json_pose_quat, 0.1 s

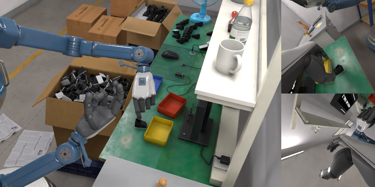R 597 -105 446, 9 8 99, 79 60 -12, 99, tips 21 6 177, 34 127 178, 9 126 178, -14 57 94, -30 56 85. L 753 158 111, 10 -6 -99, 13 99 -5, 45, tips 21 -20 176, 22 -111 178, 9 -62 104, -14 -57 89, -31 -56 80. Camera 655 -885 1091, 7 77 -64, 100 -6 4
{"right": {"position": [0.597, -0.105, 0.446], "rotation": [0.896, -0.057, 0.022, -0.441], "gripper": 0.099, "thumb": [0.021, 0.006, 0.177], "index": [0.034, 0.127, 0.178], "middle": [0.009, 0.126, 0.178], "ring": [-0.014, 0.057, 0.094], "little": [-0.030, 0.056, 0.085]}, "left": {"position": [0.753, 0.158, 0.111], "rotation": [0.051, 0.062, 0.996, -0.029], "gripper": 0.045, "thumb": [0.021, -0.020, 0.176], "index": [0.022, -0.111, 0.178], "middle": [0.009, -0.062, 0.104], "ring": [-0.014, -0.057, 0.089], "little": [-0.031, -0.056, 0.080]}}

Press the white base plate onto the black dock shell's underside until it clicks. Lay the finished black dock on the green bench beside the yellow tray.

{"right": {"position": [0.596, -0.105, 0.447], "rotation": [0.896, -0.056, 0.022, -0.441], "gripper": 0.100, "middle": [0.009, 0.127, 0.178], "little": [-0.030, 0.056, 0.084]}, "left": {"position": [0.731, 0.162, 0.145], "rotation": [0.122, 0.063, 0.990, -0.035], "gripper": 0.059, "thumb": [0.021, -0.009, 0.176], "index": [0.022, -0.122, 0.178], "middle": [0.009, -0.061, 0.105], "ring": [-0.014, -0.057, 0.092], "little": [-0.031, -0.056, 0.082]}}
